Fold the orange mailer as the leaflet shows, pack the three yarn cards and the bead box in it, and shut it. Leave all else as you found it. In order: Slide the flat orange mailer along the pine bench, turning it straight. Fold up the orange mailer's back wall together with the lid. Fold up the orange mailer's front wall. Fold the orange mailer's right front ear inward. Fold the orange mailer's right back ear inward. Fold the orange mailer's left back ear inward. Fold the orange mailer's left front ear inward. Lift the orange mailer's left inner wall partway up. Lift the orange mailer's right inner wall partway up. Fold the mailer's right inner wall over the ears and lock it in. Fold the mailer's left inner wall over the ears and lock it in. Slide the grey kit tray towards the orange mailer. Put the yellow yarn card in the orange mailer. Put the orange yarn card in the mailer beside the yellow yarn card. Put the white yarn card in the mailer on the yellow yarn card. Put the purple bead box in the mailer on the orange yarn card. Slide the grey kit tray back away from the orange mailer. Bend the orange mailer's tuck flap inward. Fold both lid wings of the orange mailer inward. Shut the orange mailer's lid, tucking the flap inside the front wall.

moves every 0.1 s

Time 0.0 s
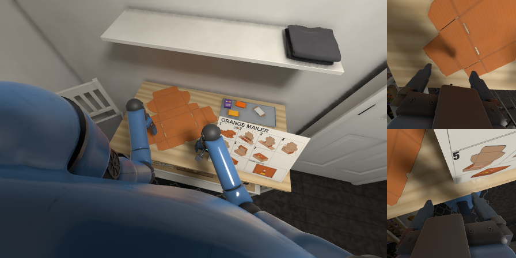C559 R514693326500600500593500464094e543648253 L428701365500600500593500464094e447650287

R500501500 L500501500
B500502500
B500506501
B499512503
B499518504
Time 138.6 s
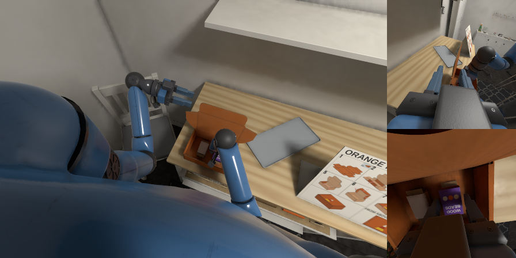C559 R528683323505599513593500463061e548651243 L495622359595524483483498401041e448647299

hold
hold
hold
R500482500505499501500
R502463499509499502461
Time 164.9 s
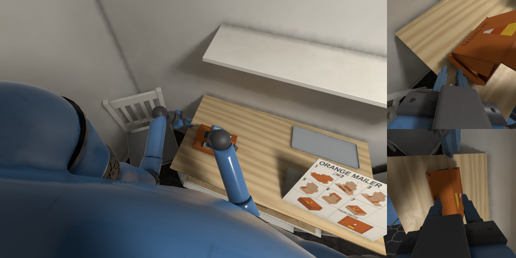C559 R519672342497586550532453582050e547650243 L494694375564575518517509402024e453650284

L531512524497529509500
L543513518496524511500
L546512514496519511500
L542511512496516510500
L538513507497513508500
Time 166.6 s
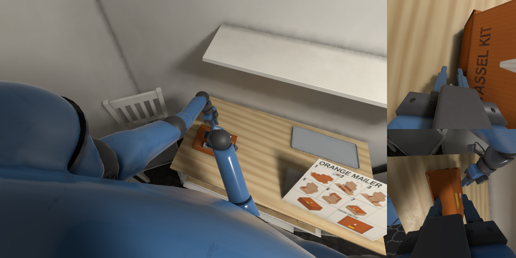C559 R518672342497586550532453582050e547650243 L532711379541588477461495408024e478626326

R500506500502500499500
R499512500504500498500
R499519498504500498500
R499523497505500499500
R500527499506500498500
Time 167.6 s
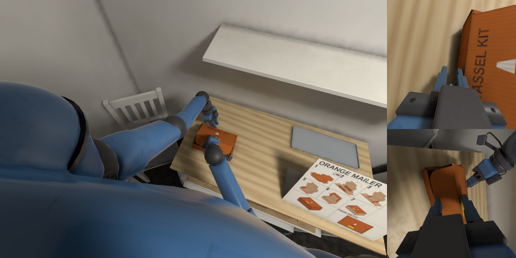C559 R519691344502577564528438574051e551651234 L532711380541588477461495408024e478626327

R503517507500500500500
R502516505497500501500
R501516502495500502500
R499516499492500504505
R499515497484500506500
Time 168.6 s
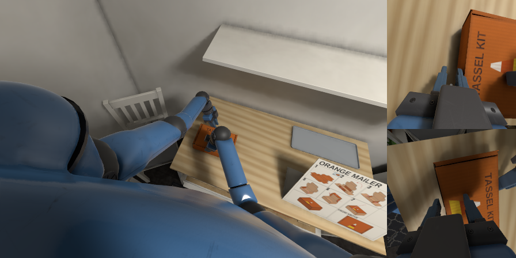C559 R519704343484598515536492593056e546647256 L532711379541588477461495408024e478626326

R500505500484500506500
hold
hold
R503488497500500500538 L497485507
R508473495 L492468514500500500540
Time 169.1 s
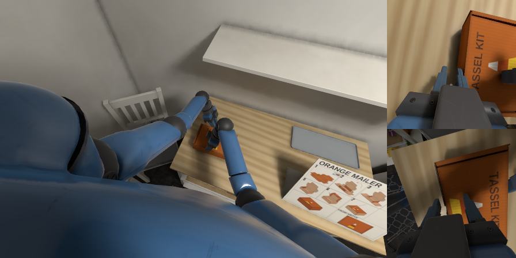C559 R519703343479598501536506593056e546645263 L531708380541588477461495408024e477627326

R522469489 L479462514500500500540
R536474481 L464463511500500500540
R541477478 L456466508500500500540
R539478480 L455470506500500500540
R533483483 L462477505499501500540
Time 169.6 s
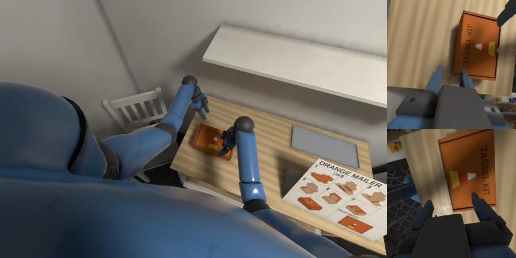C559 R535689335478598502536506593094e552648255 L515690386541588478461495408044e467633322

R524489488 L472484504499501500540
R513494494 L485492503500500500530
R504499498499500500500
hold
hold
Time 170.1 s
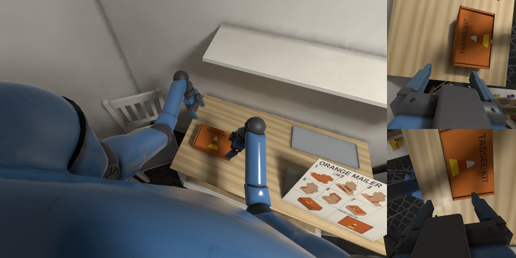C559 R543684331478598501536507593094e553649253 L505684387541588477460495408094e464634322

R500501500
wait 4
R500500500 L500500500
hold
hold
hold
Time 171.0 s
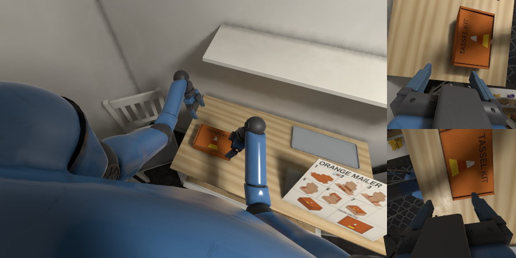C559 R543684331478598501536507593094e553648253 L505683387541588477460495408094e464634322

hold
hold
hold
hold
hold
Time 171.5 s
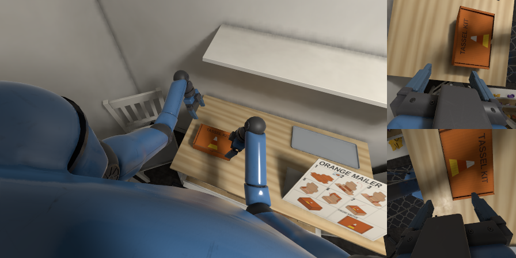C559 R543684331478598501536507593094e553648253 L505683387541588477460495408094e464634322

done
